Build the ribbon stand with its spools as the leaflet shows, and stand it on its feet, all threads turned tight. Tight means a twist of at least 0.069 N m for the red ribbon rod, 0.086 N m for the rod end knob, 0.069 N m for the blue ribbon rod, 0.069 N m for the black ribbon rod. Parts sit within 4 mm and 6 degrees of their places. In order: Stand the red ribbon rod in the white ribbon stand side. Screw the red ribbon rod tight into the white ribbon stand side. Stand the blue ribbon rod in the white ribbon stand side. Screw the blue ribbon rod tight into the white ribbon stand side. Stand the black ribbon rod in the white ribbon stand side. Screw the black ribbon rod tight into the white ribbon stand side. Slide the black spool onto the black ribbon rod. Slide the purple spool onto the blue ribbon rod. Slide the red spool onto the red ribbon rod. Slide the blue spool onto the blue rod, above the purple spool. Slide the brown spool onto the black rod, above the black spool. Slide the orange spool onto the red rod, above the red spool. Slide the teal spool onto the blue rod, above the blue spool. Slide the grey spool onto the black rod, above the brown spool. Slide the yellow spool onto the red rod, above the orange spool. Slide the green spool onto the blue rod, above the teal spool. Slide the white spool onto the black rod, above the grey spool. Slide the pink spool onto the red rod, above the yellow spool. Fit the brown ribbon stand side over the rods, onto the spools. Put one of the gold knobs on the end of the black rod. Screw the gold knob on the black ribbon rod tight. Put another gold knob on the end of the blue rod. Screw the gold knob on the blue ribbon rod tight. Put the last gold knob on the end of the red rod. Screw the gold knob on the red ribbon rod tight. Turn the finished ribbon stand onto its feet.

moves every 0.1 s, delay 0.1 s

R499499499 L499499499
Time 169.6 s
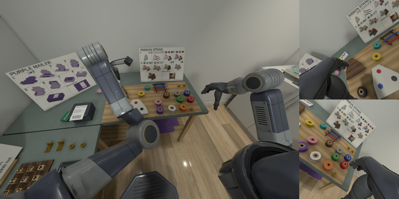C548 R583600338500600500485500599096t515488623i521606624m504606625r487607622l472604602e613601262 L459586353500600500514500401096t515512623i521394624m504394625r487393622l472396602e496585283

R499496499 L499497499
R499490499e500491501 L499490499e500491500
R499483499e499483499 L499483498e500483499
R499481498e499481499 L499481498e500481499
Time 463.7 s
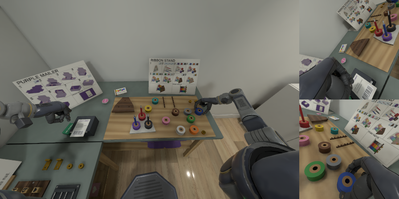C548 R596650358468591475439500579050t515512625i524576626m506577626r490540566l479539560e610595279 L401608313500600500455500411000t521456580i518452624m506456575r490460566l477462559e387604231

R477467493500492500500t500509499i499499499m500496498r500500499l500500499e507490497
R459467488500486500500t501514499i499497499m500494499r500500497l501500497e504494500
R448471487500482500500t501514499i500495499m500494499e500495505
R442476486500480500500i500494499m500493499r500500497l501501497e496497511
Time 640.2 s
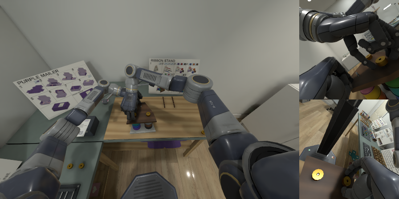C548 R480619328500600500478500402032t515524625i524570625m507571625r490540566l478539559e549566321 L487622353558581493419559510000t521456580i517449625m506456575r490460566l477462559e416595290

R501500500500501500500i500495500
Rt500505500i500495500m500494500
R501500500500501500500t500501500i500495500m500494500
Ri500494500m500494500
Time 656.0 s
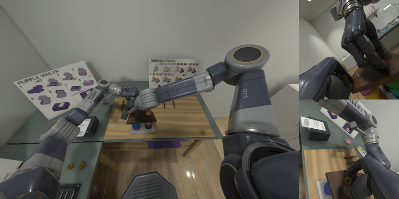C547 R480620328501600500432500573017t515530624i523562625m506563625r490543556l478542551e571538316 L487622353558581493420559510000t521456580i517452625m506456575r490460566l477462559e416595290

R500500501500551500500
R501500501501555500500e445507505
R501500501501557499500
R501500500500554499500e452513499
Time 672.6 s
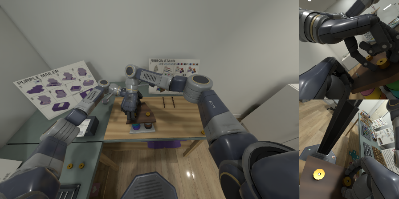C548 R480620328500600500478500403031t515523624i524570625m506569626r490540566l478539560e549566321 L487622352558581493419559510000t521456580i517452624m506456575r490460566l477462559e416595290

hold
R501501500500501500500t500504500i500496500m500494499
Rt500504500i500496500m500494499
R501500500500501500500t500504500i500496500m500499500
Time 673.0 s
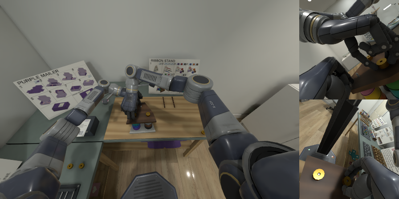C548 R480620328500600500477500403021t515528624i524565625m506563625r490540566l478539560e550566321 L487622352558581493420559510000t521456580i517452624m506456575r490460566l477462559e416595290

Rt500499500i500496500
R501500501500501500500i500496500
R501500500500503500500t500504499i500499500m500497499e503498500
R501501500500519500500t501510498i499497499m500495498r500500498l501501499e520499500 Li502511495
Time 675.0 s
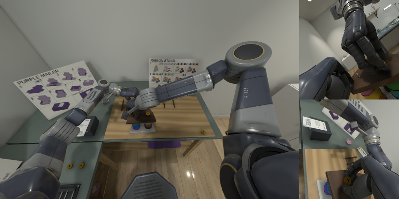C547 R480620329501600500435501576016t515531624i524562625m506562625r490541556l478541551e571536315 L487622353558581493420559509000t521456580i517453624m506456575r490460566l477462559e416595290

R500500501501551501500e453506508 Li502511495
R500500501501555500500e446505505
R500500501500557499500
R500500501500556499500e451514499
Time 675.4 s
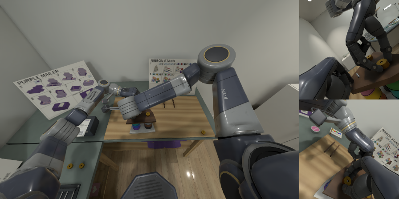C547 R480620329499600500508500600017t515530624i524562625m506562625r490543556l478541551e552539319 L487622353558581493420559510000t521456580i517452624m506456575r490460566l477462559e416595290

R501500500500538499500 Li502511495
hold
R501500500500503500500
Rt503513496 Li502511495
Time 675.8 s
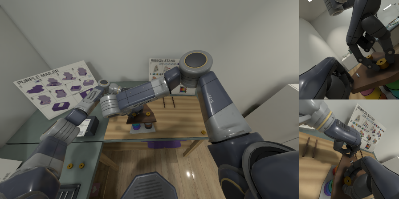C548 R480620328501600501550499586016t514530624i524562625m506562625r490543556l478541551e538543318 L487622352558581493420559510000t521456580i517452624m506456575r490460566l477462559e416595290

hold
Rt502511497i499496499m500494498
Rt501504499i499498499m500498499
R501500501499499500500t499499500i500501500m500501500
Rt499498500i500502500m500502500 Li502510496
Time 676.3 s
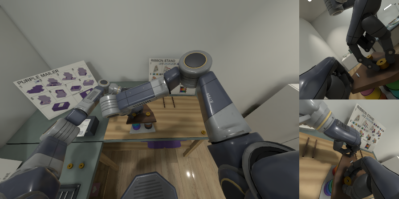C548 R480620328501600501551499586017t515530624i524562625m506562625r490543556l478541551e538543318 L487622352558581493420559510000t521456580i517451624m506456575r490460566l477462559e416595290

R501500500500498500500t500497500i500503500m500503500
R500500500500481500500t500497500i500504500m500504500 Li502511496
R501500501500460500500t500495500i500506500m500506500r500499504l500499501e531487501 Li501512495
R502500500500448501500t501496500l501498505 Li502513494
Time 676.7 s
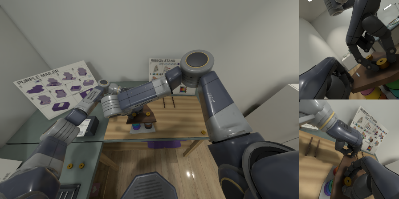C548 R480620329501600500539500592024t514527624i524565625m506566625r490543556l478541551e541543318 L487622353558581493420559509000t521456580i517451625m506456575r490460566l477462559e416595290

R502500499499445501500t501498500r500498507l500499504e554490498 Li503514494
R501500499499446500500e552492494 Li503515493
R500500499500448500500r499500503l500500502e548494492 Li503514494
R500500499500455501500r500500502 Li503514493
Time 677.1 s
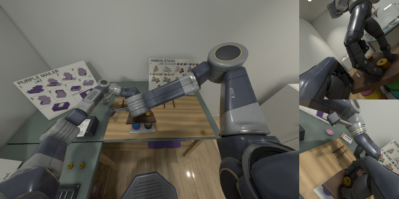C548 R480620329501600500462501592032t515523624i524570625m506570625r490541562l478540555e561537317 L487622352558581493420559510000t521456580i517453624m506456575r490460566l477462559e415595290

R500500500500464501500r500500502e523492492
R500500501500471501500l500500502 Li503513494
R500500501499473500500r500500502 Li503514494
R500500501499473500500r500499501
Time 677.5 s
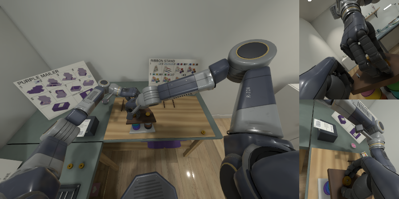C548 R480620328501600501420500560032t515523624i524570625m506570625r490541565l478540557e572535314 L487622352558581493420559510000t521456580i517454624m506456575r490460566l477462559e416595290

R499499501500473501500l501500501e519534504 Li503512494
R500500500500473501500e519554506
R501501500500472500500e512555505
R500500500500469500500l500499501 Li501508496
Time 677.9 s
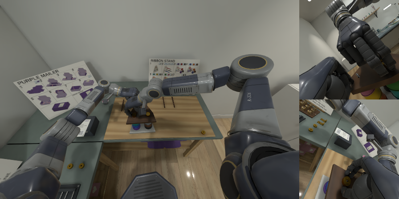C548 R480620329500600500402500519032t515523624i524570625m506570625r490540566l479540559e580548315 L487622352558581493419558510000t521456580i518455623m506456575r490460566l477462559e416595290

R499500500500463500500 Li501507497
R499501500500458500500e477528508 Li501508496
R500501500501453499500
R500500500501448500500e455509511 Li502511495
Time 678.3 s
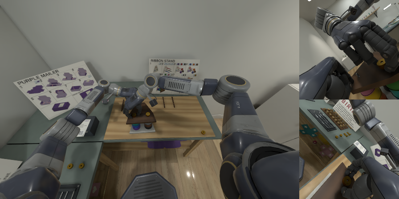C548 R480620329500600500406500465032t515523624i524570625m506570625r490540566l479539560e576565317 L487622352558581493419558510000t521456580i517453624m506456575r490460566l477462559e416595290

R500500500500445500500 Li502511495
R500500500500445499500e441498506 Li502510495
R500500500500463499500
R500500500501485499500
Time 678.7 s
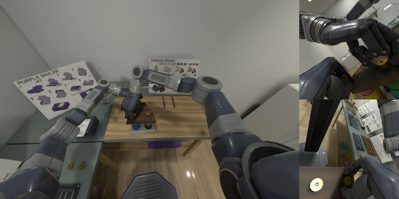C548 R480620328500600500460500408032t515523624i524570625m506570625r490540566l479539560e555567321 L487622352558581493420559510000t521456580i517452624m506456575r490460566l477462559e416595289

R501500501501497499500 Li501509496
Li503514494
L501512499i501509496
R501500500t500503500i500498500m500497500 Li503514494
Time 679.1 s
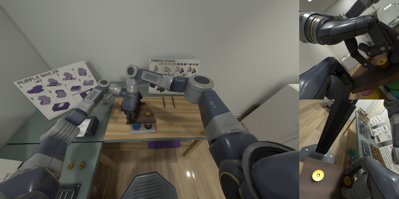C548 R480620329500600500473500404032t515523624i524570625m506570625r490540566l479539560e551567321 L487622352558581493420559510000t521456580i517451624m506456575r490460566l477462559e416595289

Rt500505500i500496500m500495500 Li501510496
R501500500500501500500t500505500i500496500m500495500
Rt500505500i500495500m500495500 Li502511495
R501501500500501500500t500505500i500495500m500495500 Li502512495
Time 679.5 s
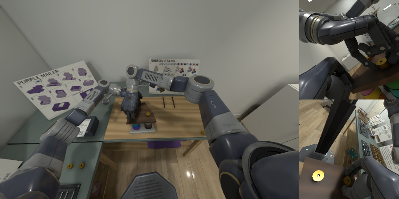C548 R480620329501600500472500404024t515528624i524566625m506566625r490540566l479539560e551567321 L487622352558581493420559510000t521456580i517451625m506456575r490460566l477462559e416595290

Rt500502500i500495500m500495500
R501500500500501500500t500499500i500495500m500499500
Rt500505499i499499500m500498499 Li502513494
R501501501500503500500t501511497i499498499m500496498r500501498l500501498
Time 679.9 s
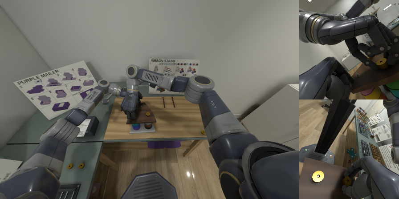C548 R480620328501600500471500404019t515528625i524562626m506563626r490540566l479539560e551567321 L487622352558581493420559510000t521456580i517452625m506456575r490460566l477462559e416595290

R501501501501519500500t501516496i499496498m500493497r500500497l501500497e519501500 Li502513494
R501500500501540500500i499494498r500500497l501501497e543502497
R501500499501552501500t501512497m500492497r500500497l501501497e552500494 Li496512494
R501500500500555501500r500500497 Li503514494
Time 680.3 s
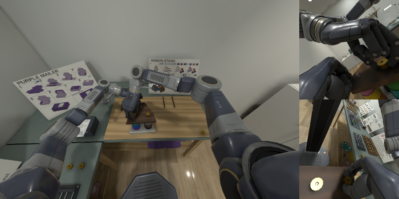C548 R480620329501600501443501418017t515531624i524563625m506564626r490540563l479539557e561567321 L487622352558581492420559509000t521456580i517452624m506456575r490460566l477462559e416595289

R500500501499552501500r500500497l500500498e541487490 L501511501
R500500500500546501500r500500497l500500498e530472491
R500500500501542501500e520461492 L500512500i503514494
R500500500500536501500m499492497r500501497l500501498
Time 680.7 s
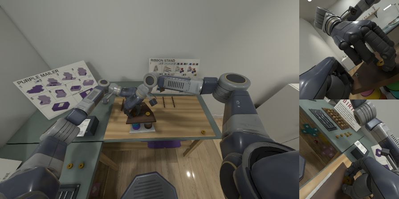C547 R480620329501600501402501480017t515531625i524562625m507563626r490540560l479540554e578560317 L487622352558581492420559510000t521456580i517453624m506456575r490460566l477462559e415595290

R500500501500530501500e498460495 Li503512494
R500500501500528501500
R500500500500528500500t501513496r499501499l500501498e491477498
R500500500500529500500 Li504514494
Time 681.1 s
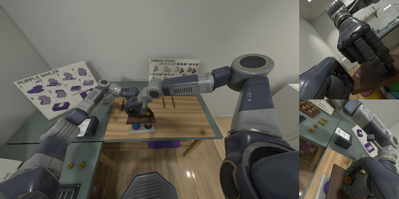C547 R480620329501600501403500523017t515531625i524562625m506563626r491541557l479541552e578542315 L487622352558581492420559510000t521456580i517453624m506456575r490460566l477462559e416595290

R500500500500530500500 Li503513494
R500500501500530500500r500501499 Li503514494
R500500501500531501500 Li503512494
R500500501500535501500e474503507
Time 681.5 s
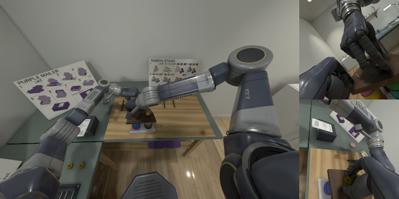C547 R480620329501600500426500567017t515531624i524562625m506563626r490542556l478542551e573539316 L487622352558581492420559510000t521456580i517453624m506456575r490460566l477462559e416595290

R500500501500538500500
R500500501500539500500e463504507
R501500501500539500500 Li502511495
R501500501500539499500e461505503 Li502511495
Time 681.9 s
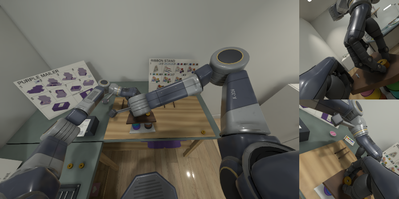C547 R480620329500600500472500596017t513531624i524561625m506563626r490542556l478542551e560541319 L487622352558581492420559510000t521456580i517453624m506456575r490460566l477462559e416595290

R501500501500539499500t505513496r500501500
R501500501500540500500e463509499
R502500501500535500500t508513496 Li502511495
R502500500500519499500
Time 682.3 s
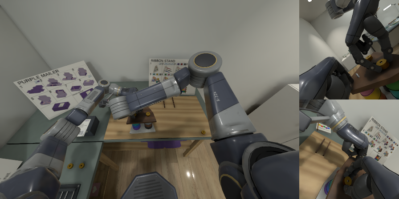C547 R480620329500600500531500595016t511531624i524561625m506563625r490543556l478542551e544545320 L487622352558581492420559510000t521456580i517452624m506456575r490460566l477462559e416595290

hold
Rt509513497i498494498m500495498
R500500501500500500500
Rt505508498i499496499m500497499
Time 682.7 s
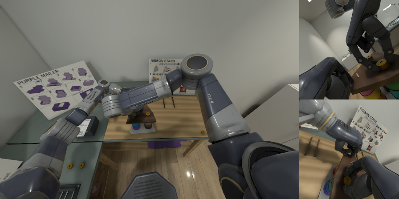C547 R480620329500600500546500589016t512531624i524562625m506561625r490543556l478542551e540546319 L487622352558581492420559510000t521456580i517452624m506456575r490460566l477462559e416595290

Rt501502500i500499500m500499500
Rt500499500i501501500m500501500
R500500500500499501500t500498500i500502500m500503500
R501500500500492500500t501497500i500504500m500504500
R501500500500475500500t501495500i500506500m500506500r500500501l500500501e521491501
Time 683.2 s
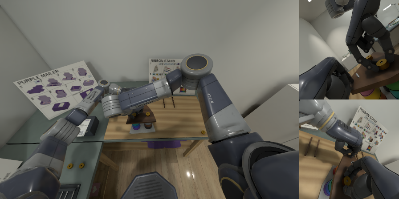C547 R480620329500600500546500589019t511529624i524564625m506562625r490543556l478542551e540546320 L487622352558581492420559510000t521456580i517452624m506456575r490460566l477462559e416595290

R501501501500459500500t502495500i500506500m500507500r500497503l500498504
R502501500500452500500m500505500r500497504l500499503e545489499 Li501511496
R502500500499450500500t502498500r500500505l501498505
R501500499499449500500r500500504l500500503e550493493 Li502512495
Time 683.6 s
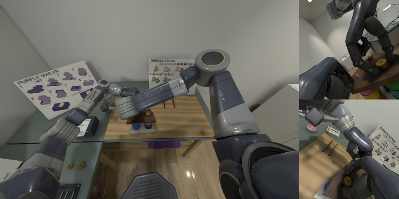C547 R480620329500600501494499600031t513524624i524570626m506570625r490541559l478540554e553542319 L487622352558581492420559510000t521456580i517452625m506456575r490460566l477462559e416595290

R500499500500455501500l500500503 Li503513494
R501499500500475501500t501500500r500500502l500500502
R500500500500492501500r500500502
Rr500500502 Li503514494
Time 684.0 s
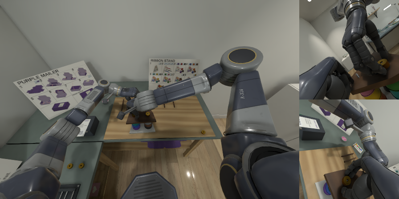C547 R480620329501600501439500579032t514523624i524571626m506570625r490541563l478540557e569540317 L487622352558581493420559510000t521456580i517453624m506456575r490460566l477462559e416595290

R500501501r500500502l501500501
Rt500505500i500494500m500495500r500499502l501499502 Li503513494
R501500500500501500500 L500512500i502511495
Ri500494500m500495500
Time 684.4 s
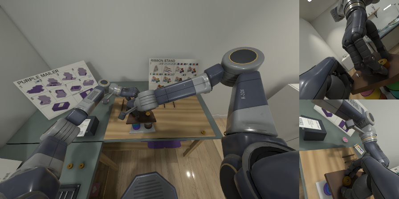C547 R480620329500600501438500578031t515524624i524570626m506570625r490541565l479539559e570540317 L487622352558581492420559510000t521456580i517454624m506456575r490460566l477462559e416595290

R499500500500501500500t500504500i500494500m500495500
Rt500504500i499499500m500495500
R500500500500501500500t500504500m500495500
Rt500501499i499497499m500499499 Li501513494
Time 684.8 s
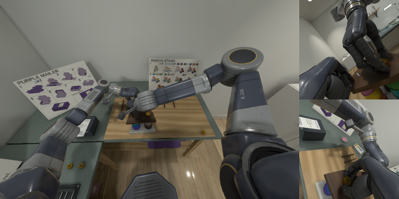C548 R480620328500600501439500579020t515529625i524564626m506563626r490540566l479539560e570540316 L487622353558581493420559509000t521456580i519452625m506456575r490460566l477462559e416595290

R501500500500501500500t501507498i499492498m500497498r500500499l500501499
Rt501512496i499490497m500495497r500500497l500500497 Li502513494
R500501500499501500500i499491498l501500497
R500500500499504500500t501511497i499492498m500495498r500500497l501500497
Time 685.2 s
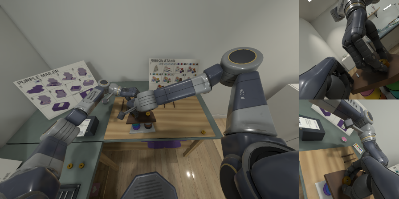C547 R480620329500600501440499580018t515530624i524563626m506562625r490540565l479539559e570541317 L487622352558581493420559510000t521456580i517453624m506456575r490460566l477462559e416595290

R501500500500511500500r500500497l501501497e490498502
R500500500500518500500r500500497
R500500500500523500500r500500497l500500498
R501500500500525500500r500500497l500500498e476503504
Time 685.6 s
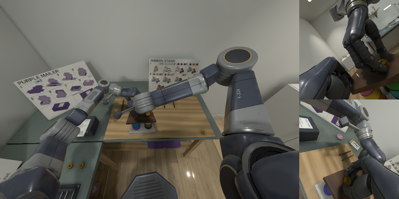C547 R480620329500600500453500588017t513531624i524563626m506562625r491540561l479540555e566541318 L487622352558581493420559510000t521456580i517453624m506456575r490460566l477462559e416595290

R501500500500525499500t505511497l500500498
R500500500500525499500m499495498r500501498l500501498
R500500500500525500500t507512497i498491497m499494498e473503501
R500500500500525500500t508514496m499493498r499501499l500501499
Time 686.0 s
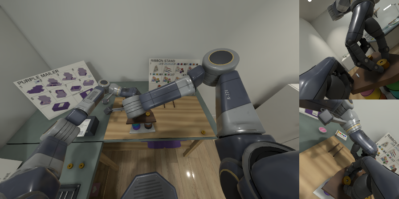C547 R480620329500600500490500599016t511531623i524562626m506562625r491540558l479540553e555543320 L487622352558581492420559510000t521456580i517453624m506456575r490460566l477462559e416595290

R500500500500525500500t509515496i498490497m500494498r499501499l500501499
R499500500500525500500t510515496e477506500
R499500500500525500500t511515496r500501499l500501499
R500500500500522499500t513515496m500496498r500501499
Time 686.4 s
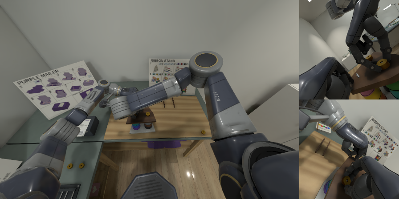C547 R481620329500600500523500597013t509532623i525562626m506559624r490541557l478541552e545544320 L487622352558581493420559510000t521456580i517453624m506456575r490460566l477462559e416595290

R500500500500513499500t515515496
hold
hold
Rt511509498i497493498m500497499r500501500
